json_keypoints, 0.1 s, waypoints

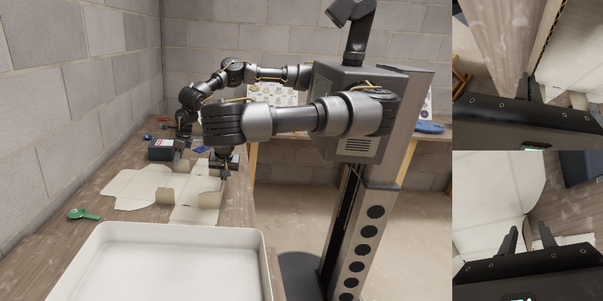R 655 -92 62, 20 -1 -98, -3 -100 0, 42. L 443 14 61, -1 -41 -91, 100 -3 0, 3. Base. Camera 398 924 581, 4 -91 -41, -100 -7 5
{"right": {"points": [630.8, -91.0, 179.9, 656.1, -61.3, 62.3, 654.2, -123.1, 62.6]}, "left": {"points": [444.6, 63.8, 170.7, 454.6, 13.8, 61.4, 431.9, 14.6, 61.4]}, "base": [0.0, 0.0, 0.000]}

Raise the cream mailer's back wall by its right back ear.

{"right": {"points": [632.3, -90.8, 178.9, 657.4, -61.0, 61.2, 655.5, -122.9, 61.5]}, "left": {"points": [446.0, 64.1, 163.5, 454.2, 16.2, 53.4, 433.9, 16.7, 53.5]}}
